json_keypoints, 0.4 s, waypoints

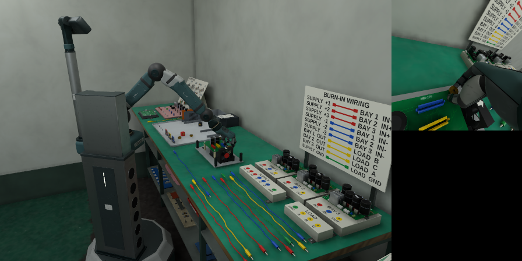R 220 -605 877, 25 -3 -97, -11 -99 0, 9, tips 16 30 124, 15 63 125, 7 46 62. Base. Camera -1329 -916 1527, 90 30 -33, 31 -95 -3
{"arm": {"points": [189.6, -600.9, 992.8, 221.1, -590.2, 876.6, 218.0, -618.9, 876.8], "thumb": [15.7, 30.3, 123.9], "index": [15.3, 62.8, 124.7], "middle": [6.8, 45.5, 62.3]}, "base": [0.0, 0.0, 0.000]}

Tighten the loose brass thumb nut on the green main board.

{"arm": {"points": [189.6, -600.7, 993.0, 221.2, -586.5, 876.7, 217.5, -622.0, 876.8], "thumb": [15.9, 25.1, 124.0], "index": [15.4, 68.0, 125.0], "middle": [6.8, 45.6, 62.2]}}
